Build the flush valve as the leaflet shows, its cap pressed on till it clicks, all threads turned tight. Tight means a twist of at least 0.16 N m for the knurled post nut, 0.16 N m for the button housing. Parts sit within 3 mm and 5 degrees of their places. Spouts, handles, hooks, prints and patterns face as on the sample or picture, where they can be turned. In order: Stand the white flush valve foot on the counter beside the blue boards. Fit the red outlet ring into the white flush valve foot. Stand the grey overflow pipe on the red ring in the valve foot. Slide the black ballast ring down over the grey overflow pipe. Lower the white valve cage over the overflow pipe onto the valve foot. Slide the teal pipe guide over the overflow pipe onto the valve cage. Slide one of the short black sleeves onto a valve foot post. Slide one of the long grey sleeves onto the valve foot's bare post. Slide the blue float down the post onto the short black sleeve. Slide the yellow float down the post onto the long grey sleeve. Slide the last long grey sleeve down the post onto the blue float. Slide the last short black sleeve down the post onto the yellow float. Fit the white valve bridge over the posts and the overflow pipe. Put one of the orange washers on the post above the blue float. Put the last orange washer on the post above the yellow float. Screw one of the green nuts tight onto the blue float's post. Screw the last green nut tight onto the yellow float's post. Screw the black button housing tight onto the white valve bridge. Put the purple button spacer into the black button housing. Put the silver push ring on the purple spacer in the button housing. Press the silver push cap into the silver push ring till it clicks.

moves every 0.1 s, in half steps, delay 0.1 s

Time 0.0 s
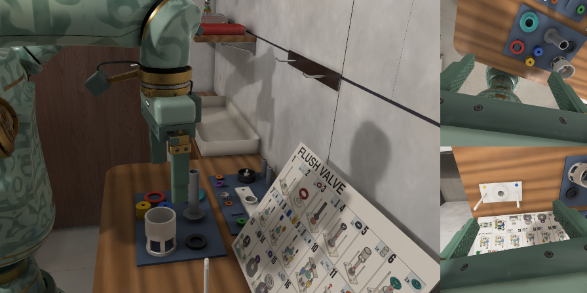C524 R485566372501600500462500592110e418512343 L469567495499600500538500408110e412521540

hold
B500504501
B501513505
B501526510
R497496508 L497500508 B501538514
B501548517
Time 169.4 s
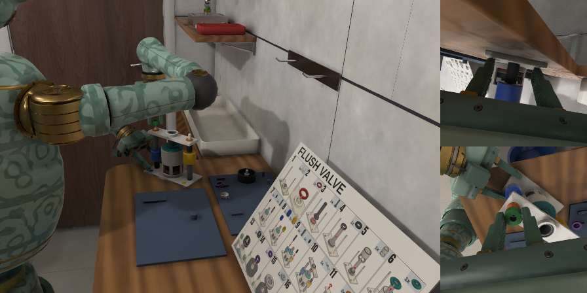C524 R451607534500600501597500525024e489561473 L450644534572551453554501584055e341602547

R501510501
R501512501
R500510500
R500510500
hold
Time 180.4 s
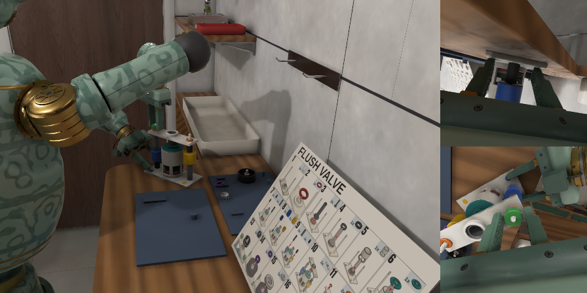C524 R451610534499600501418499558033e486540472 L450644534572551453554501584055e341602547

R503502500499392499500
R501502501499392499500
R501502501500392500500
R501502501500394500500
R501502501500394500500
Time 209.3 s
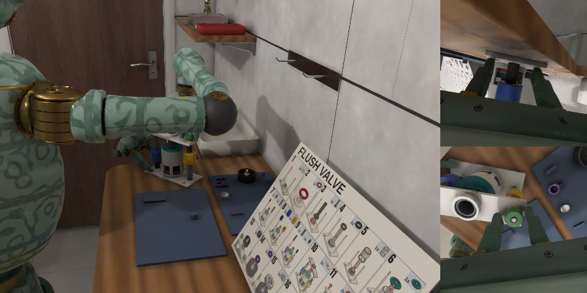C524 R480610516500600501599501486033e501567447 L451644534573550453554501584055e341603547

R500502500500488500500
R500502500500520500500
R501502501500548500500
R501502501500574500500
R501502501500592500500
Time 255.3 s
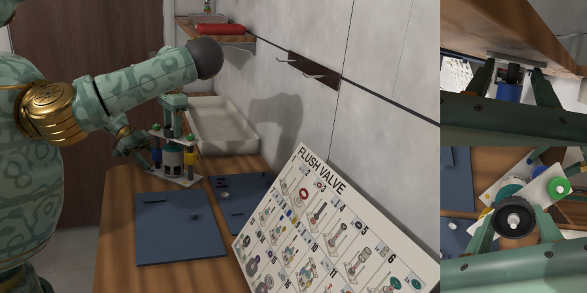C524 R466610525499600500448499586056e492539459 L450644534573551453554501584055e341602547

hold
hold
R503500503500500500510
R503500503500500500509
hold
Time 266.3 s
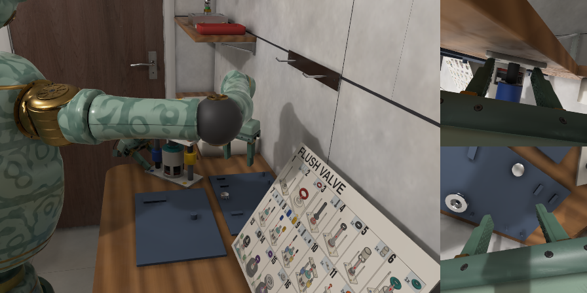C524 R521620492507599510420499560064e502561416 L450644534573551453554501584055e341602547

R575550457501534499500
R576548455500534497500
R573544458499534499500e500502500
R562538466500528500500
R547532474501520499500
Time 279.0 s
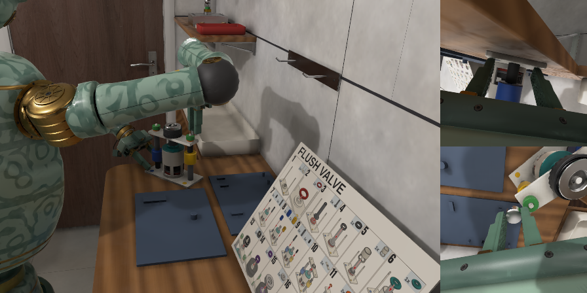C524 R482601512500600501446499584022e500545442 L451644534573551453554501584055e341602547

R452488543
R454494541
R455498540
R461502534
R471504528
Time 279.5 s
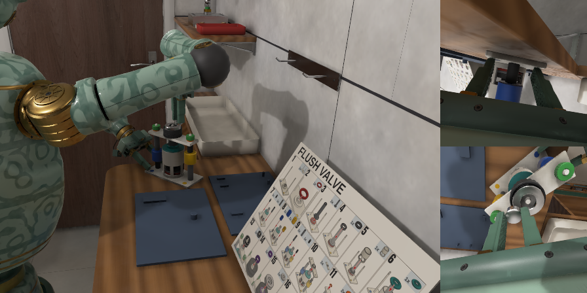C524 R469599522500600501446499584022e495541455 L450644534573551453554501584055e341602547

R483506517
R491506511
hold
hold
hold
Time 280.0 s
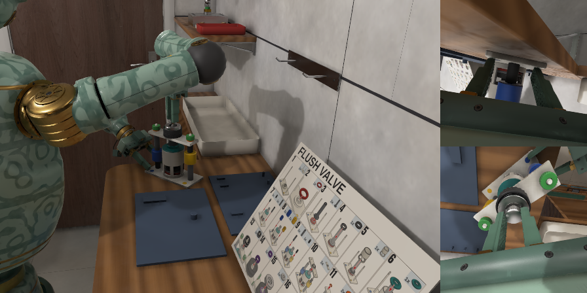C524 R466600525499600501445499584022e494541458 L450644534573551453554501584055e341602547

hold
R501504501
R501510501
R500512500
R501512501
R503512500
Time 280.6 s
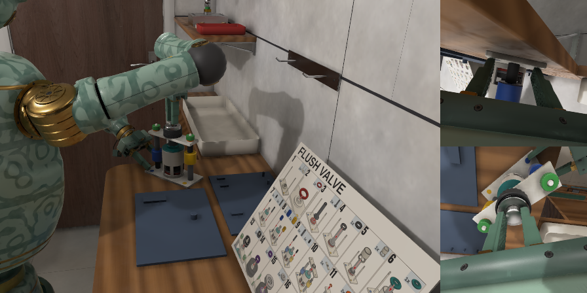C524 R466601525499600501445499584022e494542458 L450644534573551453554501584055e341602547

R503512500
R501510501
R501510501
R501512501
R501514501
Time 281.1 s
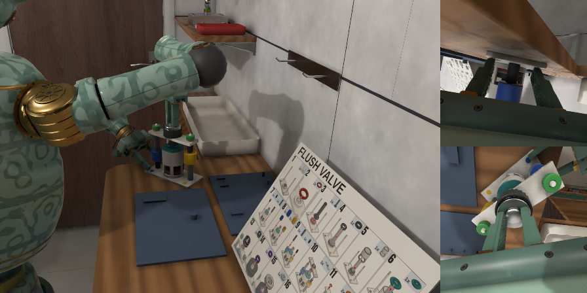C524 R466603525500600501445499584022e494543458 L450644534572551453554501584055e341602547

R501518501
R501520501
R501524501
R501526501
R501526501
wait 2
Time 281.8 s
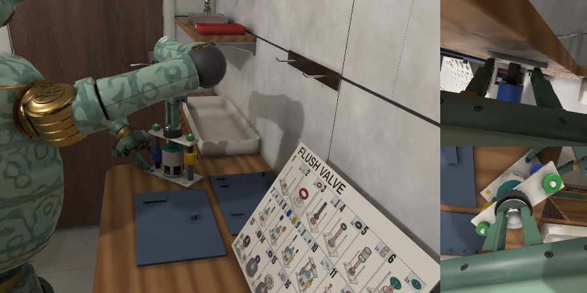C524 R466603525500600502446499584022e494543458 L450644534572551453554501584055e341603547

R501522501
R501518501
R501514501
R501508501
R501504501
R501500501
hold
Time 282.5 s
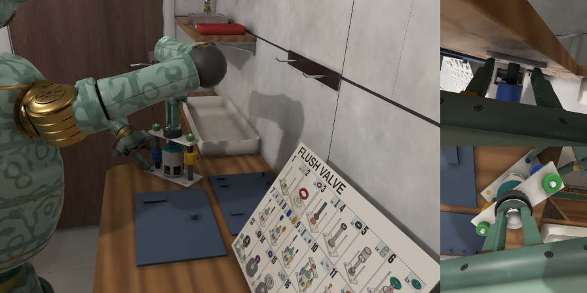C524 R466603525500600501446499584022e494543458 L450644534573550453554501584055e341603547

R501498501
hold
hold
R501498501500500500510
R501498501500500500508
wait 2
L497524500
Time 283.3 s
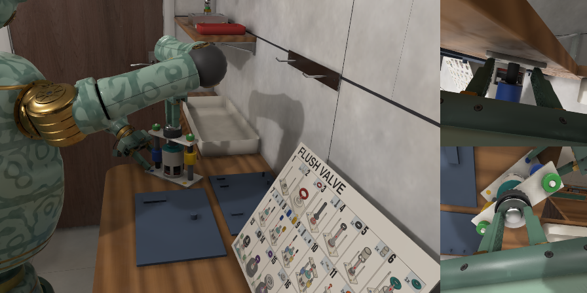C524 R466603525499600501446499584030e494543458 L450644534573550453554501584055e341602547

L497526500
R501494501 L499522499501500504500
R501482501 L499514499
R500468497 L496508501
R495456486 L493502504
R484446466499502501540 L486488508
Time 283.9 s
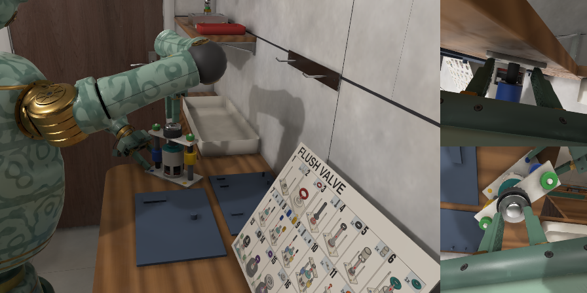C524 R466596524499600501446499584030e494539456 L450644535572551453554501584055e340602548

R473442440499500501540 L477468514
R468444428500500500540 L468452519
R471450431499500499514 L463444522
R479462449 L461440523500500500530
R485474470 L460442524
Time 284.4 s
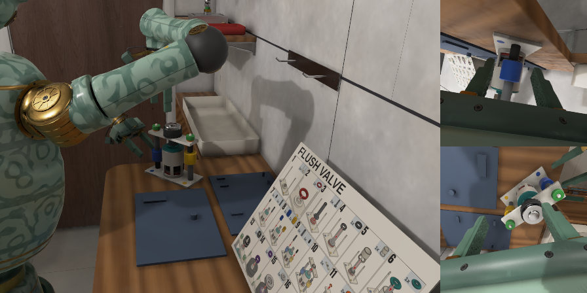C524 R459583508500600501446499584080e494531444 L442631540572552454554501584066e331595554

R492486486 L466448522
R496496493 L473456518
L480470511
L489482505
R500500500 L494492503
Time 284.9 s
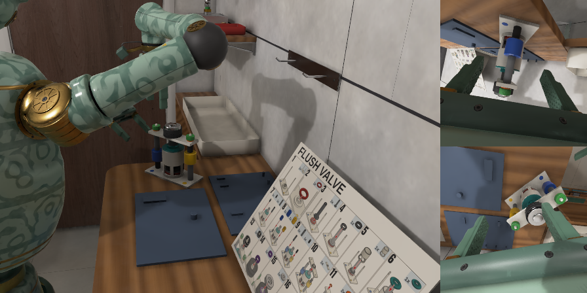C524 R458581506500600500446499584080e494530443 L435621544572552454554501584085e325590557

hold
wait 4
R499498499
R497498497
hold
hold
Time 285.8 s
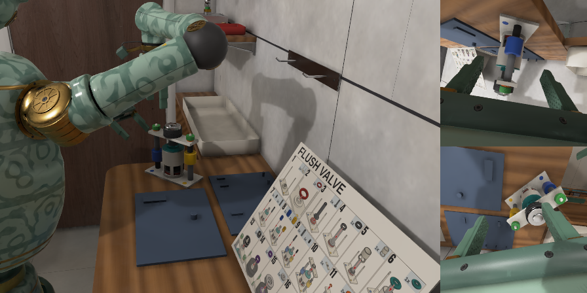C524 R458581506500600500446500584080e494530443 L435621544572552454554501584085e324590557

hold
hold
hold
hold
hold
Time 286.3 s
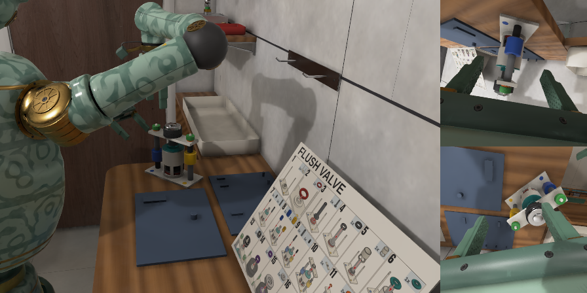C524 R458581506500600500446500584080e494530443 L435621544572552454554501584085e324590557

hold
hold
hold
hold
hold
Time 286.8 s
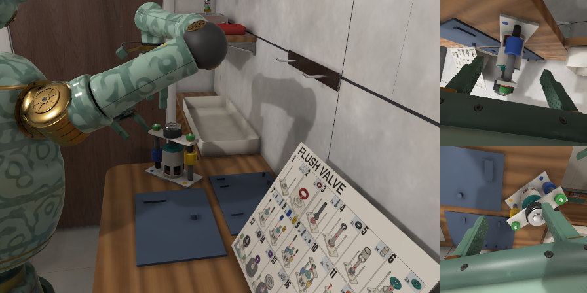C524 R458581506500600500446500584080e494530443 L435621544572552454554501584085e324590557

done
